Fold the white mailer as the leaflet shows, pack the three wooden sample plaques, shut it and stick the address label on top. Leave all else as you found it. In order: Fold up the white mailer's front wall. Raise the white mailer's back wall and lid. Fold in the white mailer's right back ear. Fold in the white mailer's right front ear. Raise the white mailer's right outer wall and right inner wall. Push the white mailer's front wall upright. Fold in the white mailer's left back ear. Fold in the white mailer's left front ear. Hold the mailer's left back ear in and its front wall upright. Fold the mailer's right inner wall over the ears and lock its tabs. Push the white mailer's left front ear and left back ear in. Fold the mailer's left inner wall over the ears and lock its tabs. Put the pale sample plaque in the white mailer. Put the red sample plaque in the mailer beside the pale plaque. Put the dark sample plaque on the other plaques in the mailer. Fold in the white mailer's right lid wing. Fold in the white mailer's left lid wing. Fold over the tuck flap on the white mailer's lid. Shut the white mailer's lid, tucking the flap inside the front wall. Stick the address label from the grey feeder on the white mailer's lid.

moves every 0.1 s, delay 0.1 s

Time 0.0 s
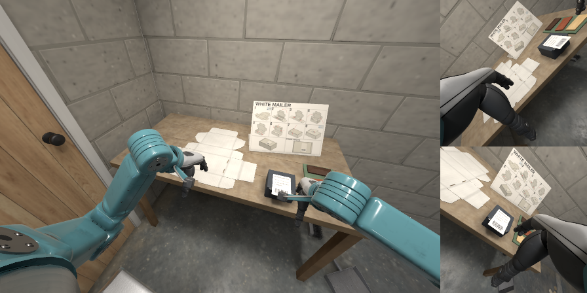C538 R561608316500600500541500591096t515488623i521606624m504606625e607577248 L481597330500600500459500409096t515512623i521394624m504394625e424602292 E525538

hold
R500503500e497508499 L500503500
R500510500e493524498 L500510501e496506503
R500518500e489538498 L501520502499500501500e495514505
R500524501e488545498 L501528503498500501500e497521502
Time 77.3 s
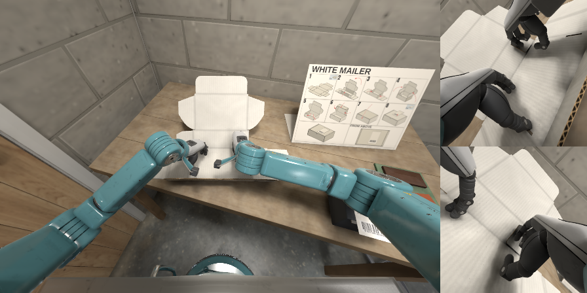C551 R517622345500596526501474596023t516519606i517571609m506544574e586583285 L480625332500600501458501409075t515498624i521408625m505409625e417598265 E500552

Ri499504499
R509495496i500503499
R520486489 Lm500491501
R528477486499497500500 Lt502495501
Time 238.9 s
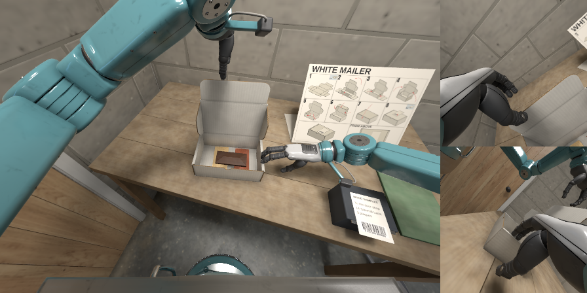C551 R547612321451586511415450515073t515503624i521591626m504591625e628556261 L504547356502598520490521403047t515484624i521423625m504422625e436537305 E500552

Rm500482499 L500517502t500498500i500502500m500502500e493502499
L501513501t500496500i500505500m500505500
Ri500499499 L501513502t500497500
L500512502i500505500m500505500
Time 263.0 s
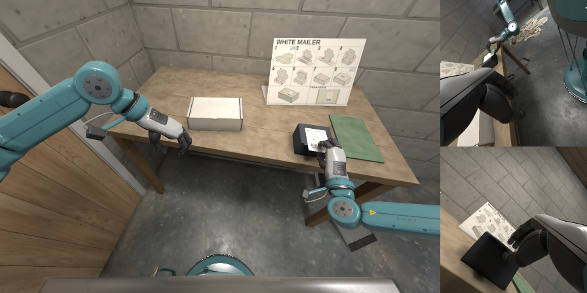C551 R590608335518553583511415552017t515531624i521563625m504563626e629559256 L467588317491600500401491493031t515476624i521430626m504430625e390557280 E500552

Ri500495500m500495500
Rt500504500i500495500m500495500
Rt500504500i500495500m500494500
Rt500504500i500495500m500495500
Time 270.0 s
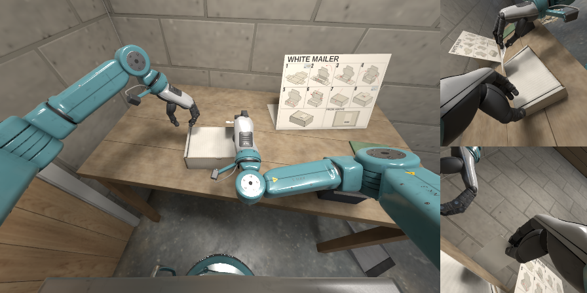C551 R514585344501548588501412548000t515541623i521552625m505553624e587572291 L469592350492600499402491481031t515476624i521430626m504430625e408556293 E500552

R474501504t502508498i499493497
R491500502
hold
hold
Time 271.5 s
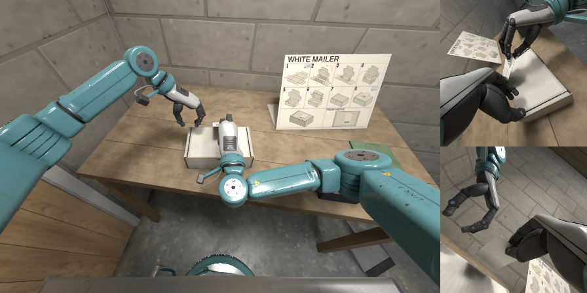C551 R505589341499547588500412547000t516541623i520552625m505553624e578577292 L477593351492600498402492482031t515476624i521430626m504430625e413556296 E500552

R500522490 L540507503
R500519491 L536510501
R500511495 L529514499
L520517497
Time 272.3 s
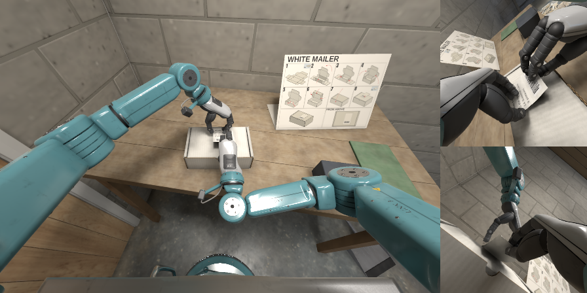C551 R505599335499547588500412547000t516541623i520552625m505553624e578584286 L499604351492600498402491481031t515476624i521430626m504430625e430561299 E500552

L499509499
L498509499
Rt501509497i500492497
Lm500497501
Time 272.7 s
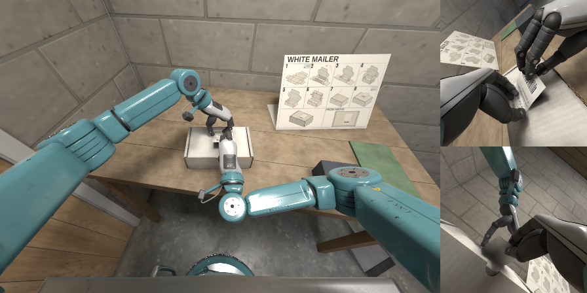C551 R505599336499547588500412547000t516541624i520552624m505553624e578584287 L500605351493600499402493481029t515476624i521432625m504432625e430562299 E500552

Li501497501
Rt500504499i500496499m500498500
Rt500501500i499500500m500500501 Li501496501m500496501
Rt500499500i499501500m500501500
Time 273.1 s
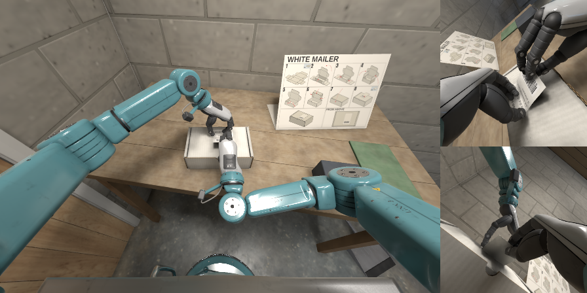C551 R505599336499547588500412547000t516541624i521552625m505553625e578584287 L500605351493600499402493481029t515476624i521432625m504432625e430562299 E500552

Rt500498499i500502499m500502499
Ri500502499m500503499 Li500496501
Rt500497500i500503500m500503500 Li500495501m499496502
Rt500492501i500508501m500507501
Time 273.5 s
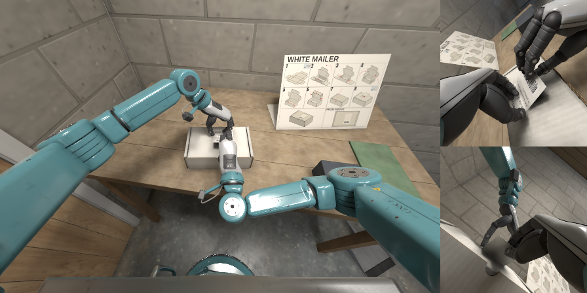C551 R505599336499547588500412547001t516538623i520554624m505555624e578584287 L500605351493600499402493481030t515476624i521432625m504431625e430562299 E500552

Rt500491501
Rt500491501i501505501 Lm500496502
Rt500494500i501503500m500502500 Li501494501
Lm500495502
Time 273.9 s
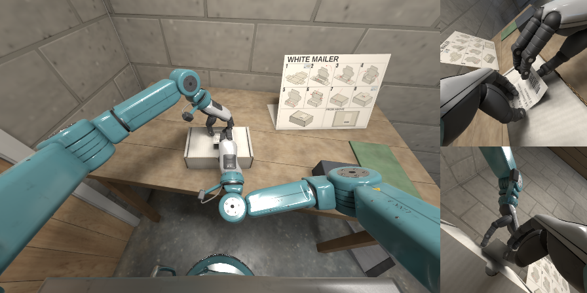C551 R505599336499547588500412547016t515530624i521561625m505561625e578584287 L500605351493600499402493481030t515476624i521431625m504431625e430562299 E500552

Ri500501500
R501500498t499500500 Li501494502
R501500493
R500501489t499502501e501508492
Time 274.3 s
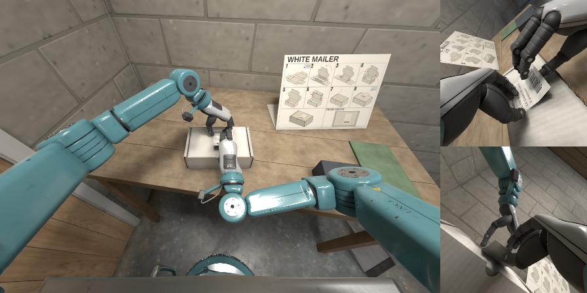C551 R505599335499547588500412547021t515527624i521563625m505562625e578584287 L500605351493600499402493481030t515476624i521431625m504430625e430562299 E500552

R500500485t499504500e501511490 Li501494501m500496502
R500499483t499505500e501511490 Le501498501
R499499483t500505499e501510490
R502499488e505509489 Li499494501
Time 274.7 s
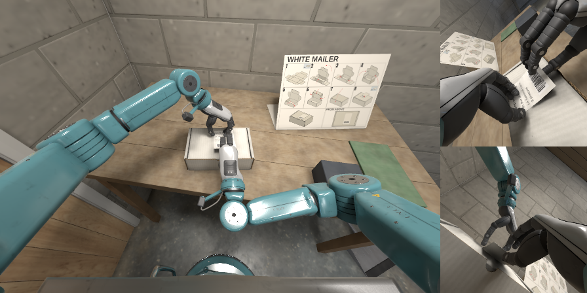C551 R505599330499547588500412547019t515529625i521563625m505562625e578588283 L500605351494600499402494482031t515476624i522431626m504430625e429562299 E500552

R508498488499498500500e512509486 Li499494501
R520496491498495501500t500499500i500501500m499502500e530501487
R535494498497491502500e551485489 Li499494501
R545493504496489503500t500497500i500503500m500503500e564470489 Lm500497502
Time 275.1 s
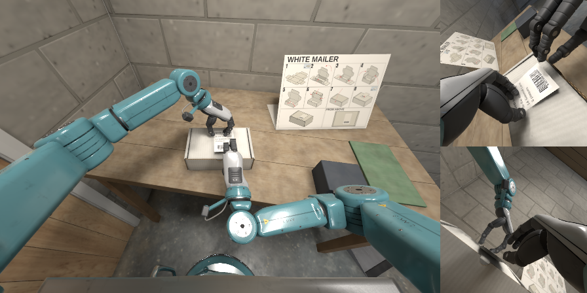C551 R509598324496548587498412548017t515531624i521563625m504563625e585590278 L500605351494600499402494482031t515476624i522430626m504429625e429561299 E500552

R549493505495489503500i500502500e566462484
R549494506496489503500t500496500i500504500m500503500e561459478 Lm500498502
R548494508497490504500e555457473
R548495510497491504500t500496500i500504500m500504500e548457469 Li499495500
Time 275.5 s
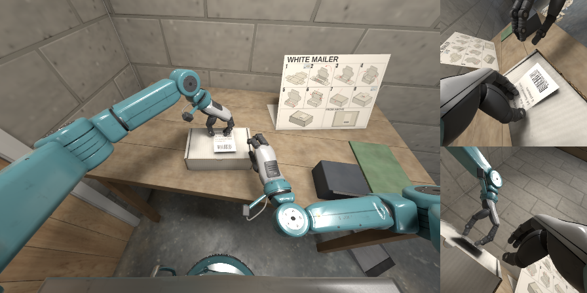C551 R530595326478553582493416553025t515527625i521567625m504566625e617571269 L500605351494600499402494482031t515476624i521430626m504429626e429561299 E500552

R548495510497492504500e540458465
R538497508498494503500
R519498505499497501500
hold
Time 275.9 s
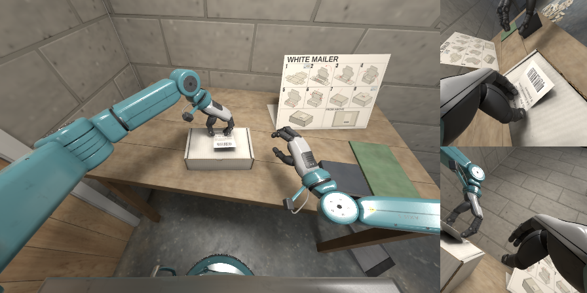C551 R546593329468554577492417555031t515524625i521570625m504570625e628560259 L500605351494600500402494482032t515476624i520428625m504430625e429561299 E500552

Li500497500
R500501501 Li500498500
Li500499501m499497501
Li501499501
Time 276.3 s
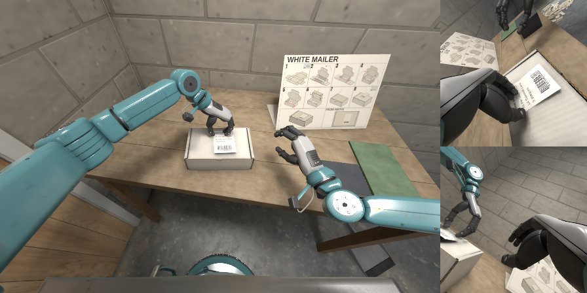C551 R547593329467555577492417555031t514524625i521570625m504570625e629559258 L500605351494600500402494482032t515476624i520428625m504430625e429561299 E500552

Li501500501
hold
L497503498
L497495496i500501500
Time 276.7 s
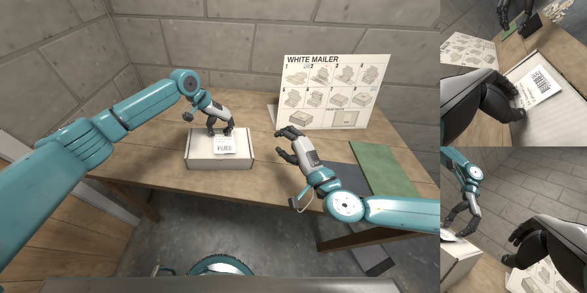C551 R547593329467555577492417555031t514524625i521570625m504570625e629559258 L500605351494600499402494481032t515476624i521428626m504430625e429561299 E500552

L499493489
L500496482i500502500m501501500
L500505483m501502499
L500513491i500501500
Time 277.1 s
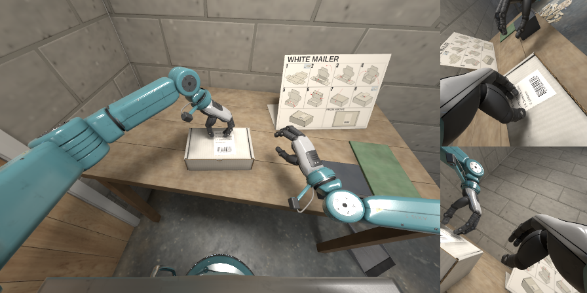C551 R547593329467555577492417555031t514524625i521570625m504570625e629559258 L499603346492600499402492481033t515476624i521429626m504427626e426561298 E500552

L500512497m500502499
L499508498
L498501497
L498494495
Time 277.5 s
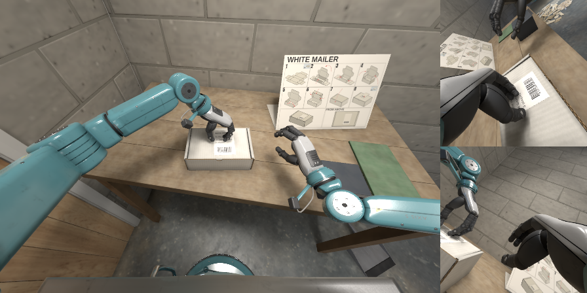C551 R547593329467555577491417555031t514524625i521570625m504570625e629559258 L500606344493600499402493481030t515476624i521432625m504430625e425563298 E500552

L499492490
L500495484
L500505485
L500513492
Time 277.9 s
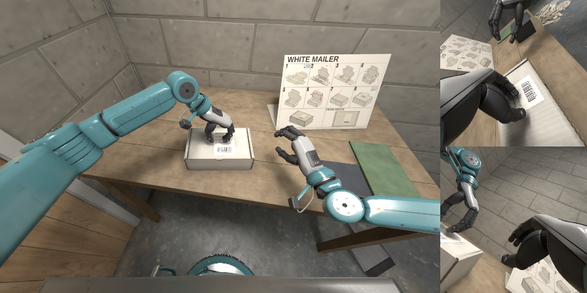C551 R547593329467555577492417555031t514524625i521570625m504570625e629559258 L499603340492600499402492481031t515476624i521430626m504430625e423563297 E500552

L500512497
hold
L499501497
L499493495
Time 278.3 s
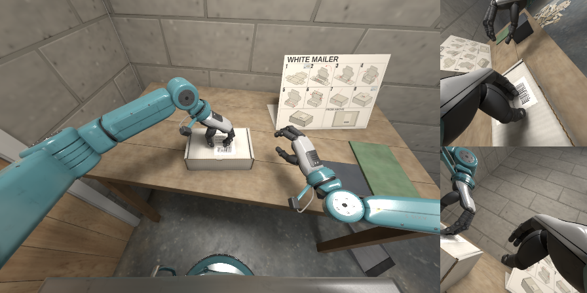C551 R547593329467555577491417555031t514524625i521570625m504570625e629559258 L500606338493600499402493481030t515476624i521432625m504431625e421565296 E500552

L499491489i501498500
L500495483
L500506485i500500499
L500513492i500501500
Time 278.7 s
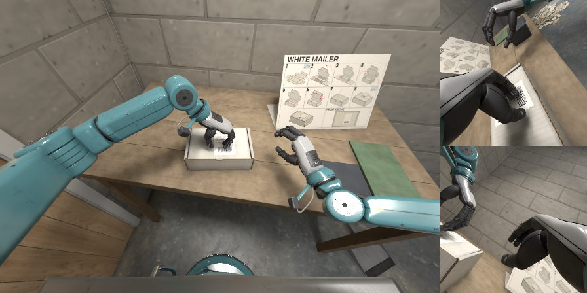C551 R547593329467555577491417555031t514524625i521570625m504570625e629559258 L499603334492600499402492481031t515476624i522430625m504430625e419564295 E500552

L500511497
hold
L499505499
Li500498501m500499501
